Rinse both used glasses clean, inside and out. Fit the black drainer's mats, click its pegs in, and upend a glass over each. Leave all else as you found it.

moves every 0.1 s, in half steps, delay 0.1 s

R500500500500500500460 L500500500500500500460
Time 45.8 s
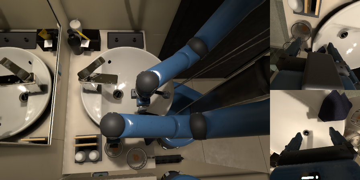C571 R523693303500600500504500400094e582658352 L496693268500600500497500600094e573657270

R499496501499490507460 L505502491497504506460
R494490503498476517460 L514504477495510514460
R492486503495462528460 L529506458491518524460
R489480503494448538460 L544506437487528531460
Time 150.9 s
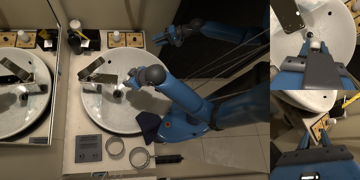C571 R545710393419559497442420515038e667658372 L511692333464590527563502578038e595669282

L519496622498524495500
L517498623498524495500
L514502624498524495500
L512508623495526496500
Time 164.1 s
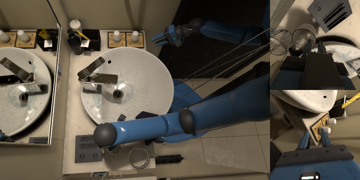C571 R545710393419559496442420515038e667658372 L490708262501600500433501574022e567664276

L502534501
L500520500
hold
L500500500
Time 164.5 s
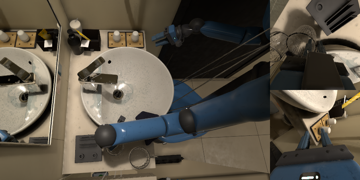C571 R545710393419559496442420515038e667658372 L490714261501600500433501574022e568665276

hold
hold
R500500500500500500540 L500498500500500500478
R500500500500500500540
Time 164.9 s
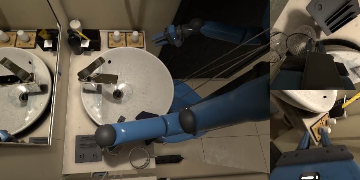C571 R545710393419559496442420515038e667658372 L490714261501600500433500574022e568665276

R500500500500500500540
R500500500500500500540
R500498500500500500540
R500498500500500500529
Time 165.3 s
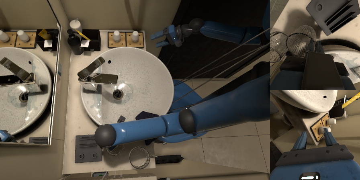C571 R545710393419559496442420515072e667658373 L490714261501600500433501574008e568665276

hold
hold
R499498497498498499500 L500496500
R493488488492492494500 L502476501500500504500
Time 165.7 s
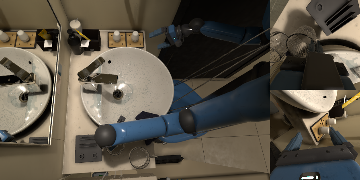C571 R545710393419559496441420515094e667658372 L490714261501600500433501574008e568665276

R482474472484484488500 L504452500499500511500
R470458450474470481500 L505428503499500515500
R459444432463458476500 L508410506501502521500
R449442416456450472500 L508400520510504534500
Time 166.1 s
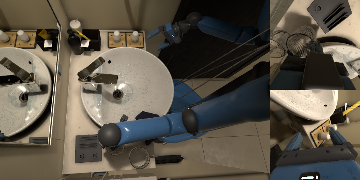C571 R541705386426564479433428516094e660661373 L491705262493600500433495574008e571666277

R443446406451444472500 L512400535523506544500
R441456401452444475500 L520416552538508545500
R441468401455446478500 L529434569550512539500
R442476408458450482500 L542460593559516524500
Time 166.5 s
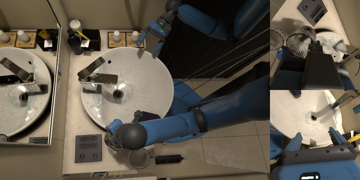C571 R529694367457561434415447507094e631669383 L494684269464592517442464573008e582668278

R447480420463458485500 L550482613567520508500
R460484439473468487500 L551496620571522496500
R473490458482480491500 L551500620571522490500
R487496481489490495500 L549496616572522488500
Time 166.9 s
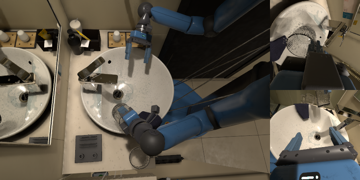C571 R518689348490542410409459490094e601666389 L505679295464565567456425549008e598669283

R498498495 L544492612570522489500
L538488602565518489500
L533488589560516491500
L524492567545512493500
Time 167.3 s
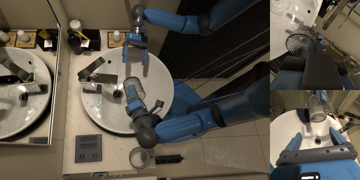C571 R517689347493539408409460489094e600665389 L513677316478530593455413518008e602669284

L514494544529508494500
L506498520515504496500
L502500505
hold
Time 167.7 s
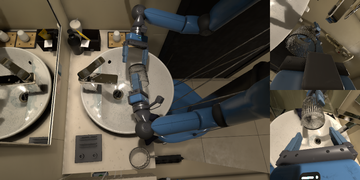C571 R517689347493539408409460489094e600665389 L517676327485508599452412500008e604669283

hold
R504498482
R506496465
R505494458
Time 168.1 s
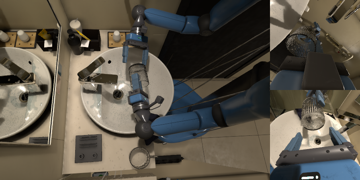C571 R517689344493539408409460489094e601666388 L517676327485508599452412500008e604669283

R506494459 L503498499502500501500
R506496459
R507496461
R506496465
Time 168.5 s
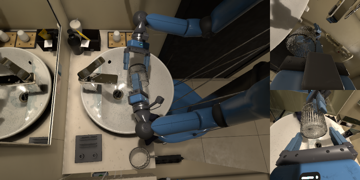C571 R518688336493540408409460489094e602666386 L517676327485507599452412499008e604669283

R506498469
R502498481
hold
hold
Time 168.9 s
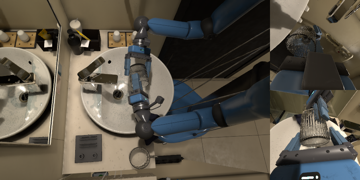C571 R519687330493539408409460489094e603666385 L517676327485507599452412499008e604669283

hold
R502500501500500500466
hold
R500498500 L500498500
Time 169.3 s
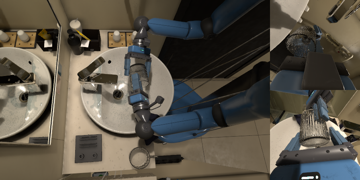C571 R519687330493539408409460489094e603666385 L517676327485507599452412499008e604669283

hold
hold
hold
hold
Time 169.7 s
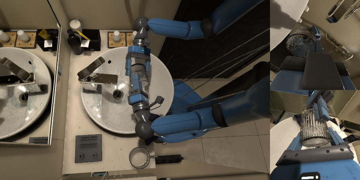C571 R519687330493540408409460489083e603666385 L517675327485507599453412499008e604669283

hold
hold
hold
hold
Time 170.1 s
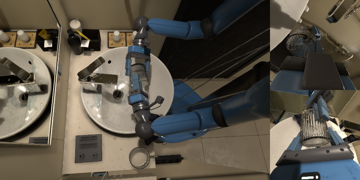C571 R519687330493540408409460489083e603666385 L517675327485507599453412499008e604669283

hold
hold
hold
hold
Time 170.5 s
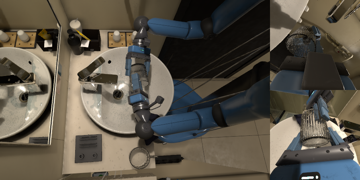C571 R519687330493540408409460489083e603666385 L517675327485507599453412499008e604669283

hold
hold
hold
hold
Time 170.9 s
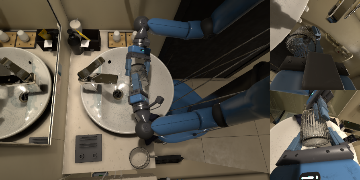C571 R519687330493540408409460489083e603666385 L517675327485507599453412499008e604669283

hold
hold
hold
hold
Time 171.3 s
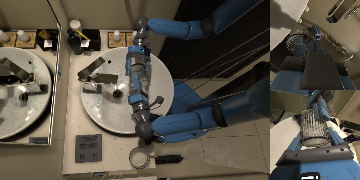C571 R519687330493540408409460489083e603666385 L517675327485507599453412499008e604669283

hold
hold
hold
hold
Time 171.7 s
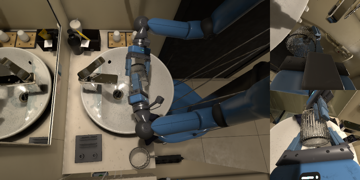C571 R519687330493540408409460489083e603666385 L517675327485507599453412499008e604669283

L500500500501500498520
hold
L502500501500500500500
L502500501
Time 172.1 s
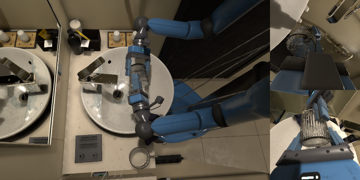C571 R519687330493540408409460489083e603666385 L517676327485507599452412499016e604669283

R502500501
hold
L501498498
R498500514 L503498479
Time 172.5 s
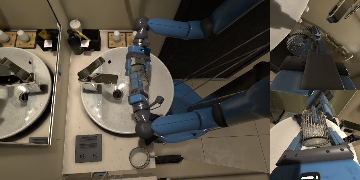C571 R519687330493539408409460489083e603666385 L517676327485507599452412499028e604669283

R495500533 L505498456
R495500553513502504500 L500504436490494498500
R497502567531504508500 L492512419477486491500
R499500581553508514500 L483524401460476486500
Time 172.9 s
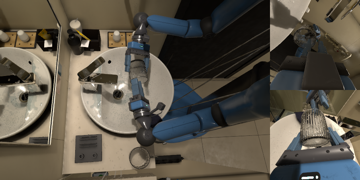C571 R518688339491546412410458487083e603666387 L517676316482512598451413502028e603669285

R498498597568512519500 L475538386444466482500
R497494609578512522500 L474544373437458479500
R496492615581514521500 L478544365435454478500
R496488620582514519500 L480542364435450478500
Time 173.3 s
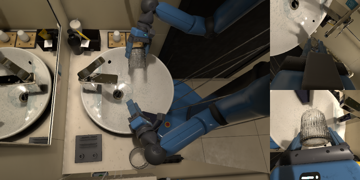C571 R517688357478577441414456474083e606667387 L512683294465547581438423518028e601669285

R498484621583514517500 L487538365438446477500
R500488622581514507500 L497530372443448471500
R505498620576514499500 L505520383447450466500
R508512608567514490500 L509514393453452464500
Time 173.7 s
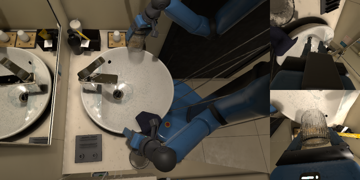C571 R517685387465594504414470458083e608667385 L510692262457585530415450519028e599669284

R510526596558514481500 L512510404459454465500
R508526572544510481500 L511504426467462471500
R508520548528508487500 L507502448477472478500
R506510525514504493500 L505500471486484487500
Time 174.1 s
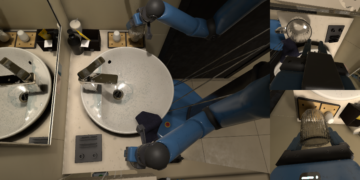C571 R519691406478588542409497459083e606667384 L512694243475597494403475501028e592669280

hold
R502498501503500499500 L504498497
hold
L500500500
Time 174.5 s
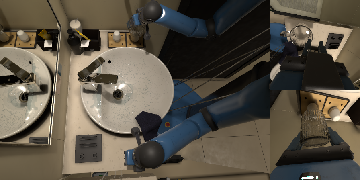C571 R519692408480586546408501460083e606667384 L513694241479597489402478498028e591669280

hold
hold
hold
hold
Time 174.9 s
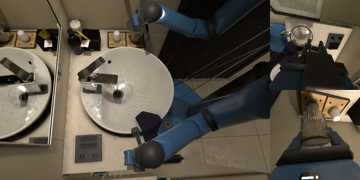C571 R519692408480586546408501460083e606667384 L513694241479597489402479498028e591669280

hold
hold
hold
hold
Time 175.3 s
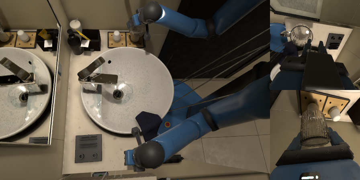C571 R519692408480586546408501460083e606667384 L513694241479597489402478498028e591669280

hold
hold
hold
R500516500 L502514501504500491494
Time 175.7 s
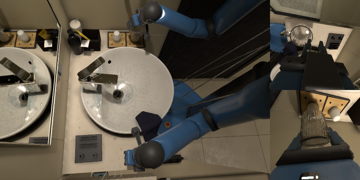C571 R519692408480586546408501460083e606667384 L513694241479597489402478498028e591669280

R499534502 L502532501509500482500
R499548502 L502546501511500477500
R500552500 L504556500514500476500
R502554501 L503554499510500483500
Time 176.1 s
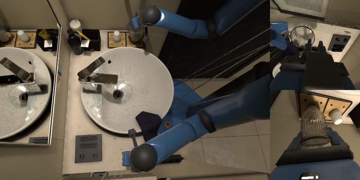C571 R519700408481586546408501460083e608667384 L513702241493600496400492497022e585668277

R502550501 L502548501504500491500
R501538503 L502542501503500495500
R501526503 L502534501
R501518503 L500518500
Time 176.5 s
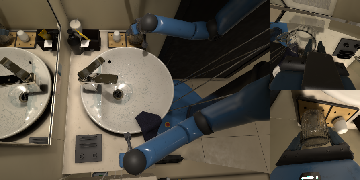C571 R519710409480586546408501460083e610668385 L514712241500600500400500496022e584668276

R501514503
hold
hold
hold
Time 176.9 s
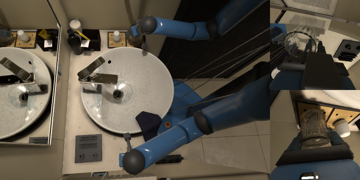C571 R519713409480586546408501460083e610668385 L514714241500600500400500496022e584668276

hold
R500500500
hold
hold
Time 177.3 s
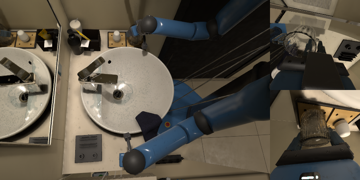C571 R519713409480586546408501460083e610668385 L514714241500600500400500496022e584668276

hold
hold
hold
hold
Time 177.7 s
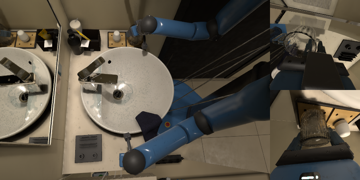C571 R519713409480586546408500460083e610668385 L514714241500600500400500496022e584668276

hold
hold
hold
hold
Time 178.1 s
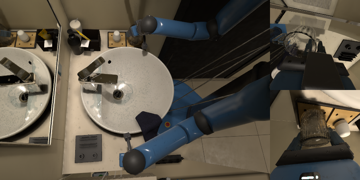C571 R519713409480586546408500460083e610668385 L514714241500600500400500496022e584668276

hold
hold
hold
R500500500500500500511 L500500500500500500478
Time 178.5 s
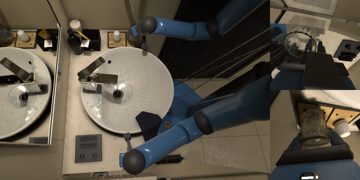C571 R519713409480586546408500460083e610668385 L514714241500600500400500496022e584668276

hold
hold
hold
hold
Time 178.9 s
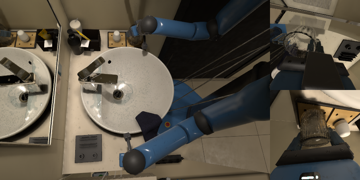C571 R519713409480586546408500460093e610668385 L514714241500600500400500496007e584668276

hold
R500490500 L502490501499500502500
R500468500 L504470502497500507500
R502448501 L505444503493500514500
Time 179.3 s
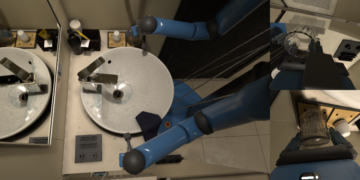C571 R519712409480586546408500460094e610668385 L514713241499600500400499496007e585668276

R502436501 L506418505491502520500
R501442494496502500500 L506408516491506523500
R501460479484504501500 L494414535497516530500
R498484457470506503500 L480426557503530535500
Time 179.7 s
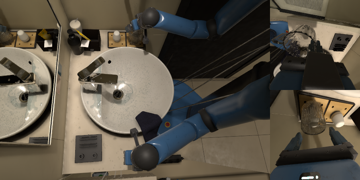C571 R519700408480587545408500460094e608667385 L515697243485599494401485499007e590669279

R498502430452510504500 L468434582511546538500
R498510406435514502500 L464438603517556539500
R496510392423516503500 L469444616521562539500
R495510385418518501500 L483456625528566535500
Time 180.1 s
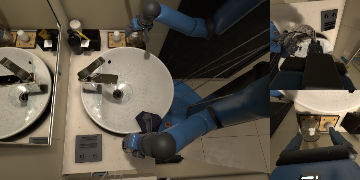C571 R519699394480597514406485470094e606667385 L509682260458590510414456526007e597669282

R497510386415516493500 L502470631534568527500
R495506394417512485500 L519482633537566520500
R496500405423508476500 L527494628541564517500
R498492417428502470500 L530498623542558520500
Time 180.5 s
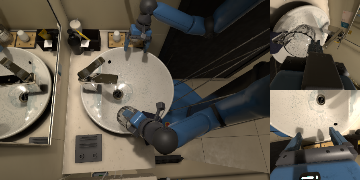C571 R518701367486586451402481495094e603666388 L509675292457569558450428549007e602669284

R500486431434494466500 L533500617543550521500
R501482443439490464500 L532502610545544522500
R501478452444488464500 L529502602542540522500
R501476461452486466500 L526504585537532520500
